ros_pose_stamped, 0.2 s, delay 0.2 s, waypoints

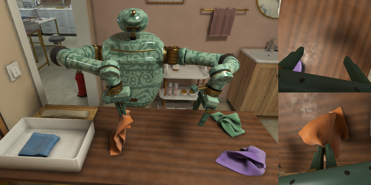R 504 -14 188, -1 20 -98, 0 -98 -20, 7. L 492 326 180, 0 -26 -97, -100 -1 0, 100. Base. Camera 1153 99 686, -86 -5 -51, -6 100 0
right_pose: {position: {x: 0.5040, y: -0.0139, z: 0.1884}, orientation: {x: -0.995, y: -0.002, z: 0.005, w: 0.099}}
right_gripper: {position: 0.0071}
left_pose: {position: {x: 0.4916, y: 0.3260, z: 0.1801}, orientation: {x: 0.704, y: -0.698, z: 0.090, w: 0.093}}
left_gripper: {position: 0.0997}
base: {forward: 0.0000, left: 0.0000, turn_left: 0.000}

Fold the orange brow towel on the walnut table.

right_pose: {position: {x: 0.4999, y: 0.0371, z: 0.1351}, orientation: {x: -0.989, y: -0.002, z: 0.004, w: 0.148}}
right_gripper: {position: 0.0049}
left_pose: {position: {x: 0.4917, y: 0.3254, z: 0.1805}, orientation: {x: 0.704, y: -0.698, z: 0.090, w: 0.093}}
base: {forward: 0.0000, left: -0.0001, turn_left: 0.000}
